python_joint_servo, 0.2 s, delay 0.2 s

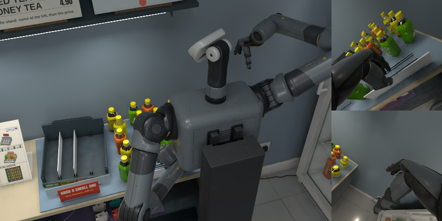R joints 49 130 -42 128 -73 47 -153, 440 -299 497, 0 0 -100, 100 -1 0, 96, tips 17 -13 122, 29 106 123, 6 107 125, -18 107 121. L joints -35 29 -47 121 -40 -51 59, 298 117 96, 5 1 -100, -100 1 -5, 18, tips 17 -30 123, 25 -64 125, 6 -64 125, -13 -40 67. Torso joints 917. Camera -858 415 1476, 73 -20 -66, -28 -96 -3
right.servo_j([0.848, 2.273, -0.741, 2.235, -1.277, 0.819, -2.665])
right.gripper.move(0.096)
right.move_thumb(0.017, -0.013, 0.122)
right.move_index(0.029, 0.106, 0.123)
right.move_middle(0.006, 0.107, 0.125)
right.move_ring(-0.018, 0.107, 0.121)
left.servo_j([-0.607, 0.499, -0.812, 2.116, -0.696, -0.894, 1.030])
left.gripper.move(0.018)
left.move_thumb(0.017, -0.030, 0.123)
left.move_index(0.025, -0.064, 0.125)
left.move_middle(0.006, -0.064, 0.125)
left.move_ring(-0.013, -0.040, 0.067)
torso.move(0.917)

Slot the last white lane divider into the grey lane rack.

right.servo_j([0.849, 2.275, -0.742, 2.236, -1.276, 0.819, -2.666])
left.servo_j([-0.604, 0.502, -0.813, 2.110, -0.694, -0.885, 1.029])
left.gripper.move(0.015)
left.move_thumb(0.017, -0.032, 0.123)
left.move_index(0.025, -0.062, 0.125)
left.move_middle(0.006, -0.060, 0.124)
left.move_ring(-0.013, -0.040, 0.066)
